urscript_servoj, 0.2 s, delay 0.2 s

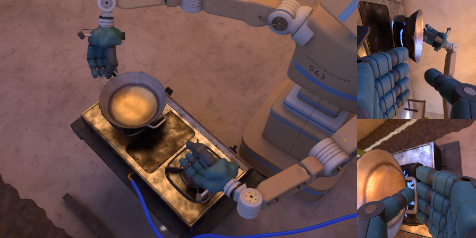R joints 26 84 42 116 -81 66, 557 -735 706, 56 34 -75, -16 -85 -50, 0, tips 0 -16 180, 43 10 183, 14 10 183, -14 10 183, -43 10 183. L joints 73 -4 45 83 -82 102, 647 -243 738, -21 -96 -19, -3 -19 98, 27, tips 0 28 180, 43 -24 183, 14 -24 183, -14 -24 183, -43 -24 183. Torso joints 191. Camera 1132 78 1982, -39 -31 -87, -60 80 -1
servoj([0.4597, 1.4695, 0.7245, 2.0309, -1.4061, 1.1518]) # right
rq_move(255) # right
set_thumb([0.000, -0.016, 0.180]) # right
set_index([0.043, 0.010, 0.183]) # right
set_middle([0.014, 0.010, 0.183]) # right
set_ring([-0.014, 0.010, 0.183]) # right
set_little([-0.043, 0.010, 0.183]) # right
servoj([1.2708, -0.0617, 0.7803, 1.4496, -1.4321, 1.7881]) # left
rq_move(212) # left
set_thumb([0.000, 0.028, 0.180]) # left
set_index([0.043, -0.024, 0.183]) # left
set_middle([0.014, -0.024, 0.183]) # left
set_ring([-0.014, -0.024, 0.183]) # left
set_little([-0.043, -0.024, 0.183]) # left
set_torso([0.191])

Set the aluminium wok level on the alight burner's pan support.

servoj([0.5813, 1.4468, 0.5962, 1.8782, -1.4510, 1.0698]) # right
set_thumb([0.000, 0.002, 0.172]) # right
set_index([0.043, 0.003, 0.179]) # right
set_middle([0.014, 0.001, 0.179]) # right
set_ring([-0.014, 0.002, 0.179]) # right
set_little([-0.043, 0.003, 0.179]) # right
set_thumb([0.000, 0.029, 0.180]) # left
